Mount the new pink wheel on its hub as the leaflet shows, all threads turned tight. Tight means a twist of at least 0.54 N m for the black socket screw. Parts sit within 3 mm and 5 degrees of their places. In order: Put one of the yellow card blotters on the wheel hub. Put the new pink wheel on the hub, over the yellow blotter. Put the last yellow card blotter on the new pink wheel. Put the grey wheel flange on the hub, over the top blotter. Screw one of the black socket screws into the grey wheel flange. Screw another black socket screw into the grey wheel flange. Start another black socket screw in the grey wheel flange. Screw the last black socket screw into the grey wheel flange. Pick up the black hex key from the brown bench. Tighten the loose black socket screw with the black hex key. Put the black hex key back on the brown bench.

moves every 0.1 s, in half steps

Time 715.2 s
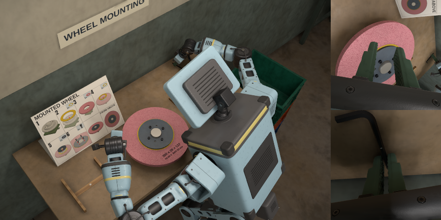C554 R543933645471593522440501420015e628869602 L469875468498581559505442581026e489853365

hold
hold
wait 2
R499474498
R499448498500500500528
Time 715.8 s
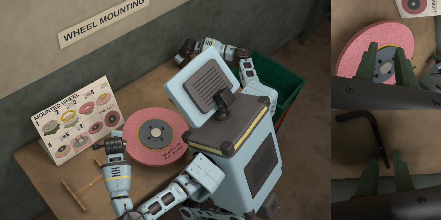C554 R543931645471593522440500420022e628869602 L469875468498581559505442581026e489853365

R500428487
R504422470
R508426448
R510440428
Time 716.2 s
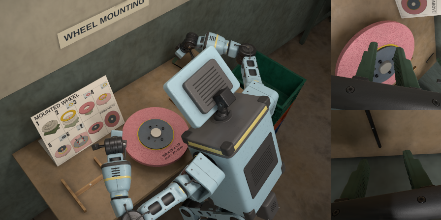C554 R544915638471593523440501420050e633863602 L469875468498581559505442581026e489853365

R510448420
R509448418
R509448418
R509448418
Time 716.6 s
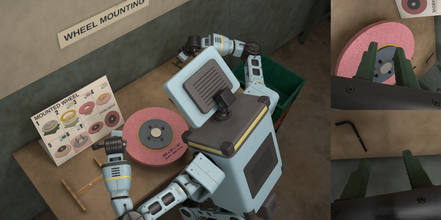C554 R546903621471593523440501420050e638859602 L469875468498581559505442581026e489853365

R509450421
R508454427e504476499
R507466441
R504476459
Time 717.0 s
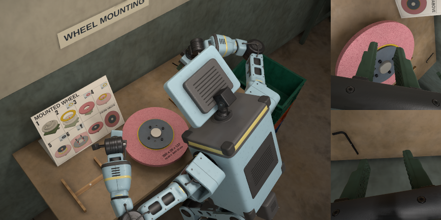C554 R548894607471593523440501420050e639855602 L469875468498581559506442581026e489853365

R501488480
hold
hold
hold
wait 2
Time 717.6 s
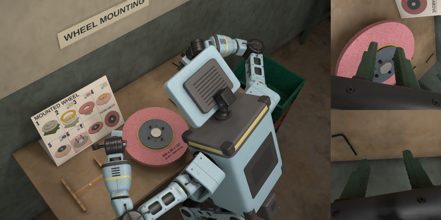C554 R548892603471593523440501420050e639854602 L469875468498581559505442581026e489853365

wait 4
R502500499
hold
R500500500
hold
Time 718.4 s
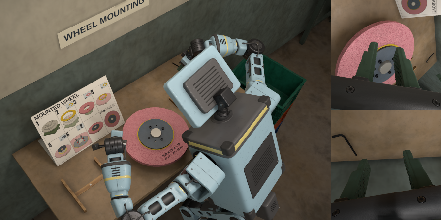C554 R548892603471593523440501420050e639854602 L469875468498581559505442581026e489853365

hold
hold
hold
hold
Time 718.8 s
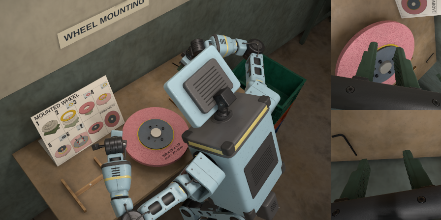C554 R548892603471593523440501420050e639854602 L469875468498581559505442581026e489853365

done
